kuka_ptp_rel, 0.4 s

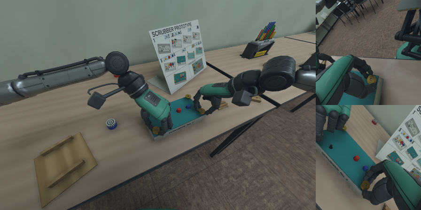R joints 121 73 -99 125 85 -53 13, 519 -175 57, 0 0 -100, 76 65 0, 21, tips 13 28 124, 25 63 126, 6 64 125, -10 43 56, -22 42 50. L joints 105 41 -82 111 115 -70 -48, 434 6 58, -1 0 -100, 41 91 0, 21, tips 17 -29 124, 24 -66 125, 5 -63 125, -10 -42 56, -22 -42 51. Torso joints 90. Base. Head 0 26. Camera 245 0 369, 69 0 -72, 0 -100 0

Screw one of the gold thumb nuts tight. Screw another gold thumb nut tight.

R: PTP_REL {A1 0.10, A2 -0.60, A3 1.87, A4 -2.59, A5 7.70, A6 -1.39, A7 -10.95}
R: GRIP(43.0)
R: SET_thumb({thumb_x 1.3, thumb_y -10.5, thumb_z 0.0})
R: SET_index({index_x 0.2, index_y 14.3, index_z -0.9})
R: SET_middle({middle_x 0.0, middle_y 11.0, middle_z 0.1})
R: SET_ring({ring_x 0.9, ring_y -2.1, ring_z 6.4})
R: SET_little({little_x 0.6, little_y -3.3, little_z 4.2})
L: PTP_REL {A1 1.29, A2 1.64, A3 0.57, A4 2.31, A5 -1.75, A6 2.12, A7 7.74}
L: GRIP(42.1)
L: SET_thumb({thumb_x -2.4, thumb_y 11.7, thumb_z 0.1})
L: SET_index({index_x 0.1, index_y -8.3, index_z 0.0})
L: SET_middle({middle_x 1.1, middle_y -10.5, middle_z 1.1})
L: SET_ring({ring_x 0.2, ring_y 0.6, ring_z 6.3})
L: SET_little({little_x 0.6, little_y 2.3, little_z 5.3})
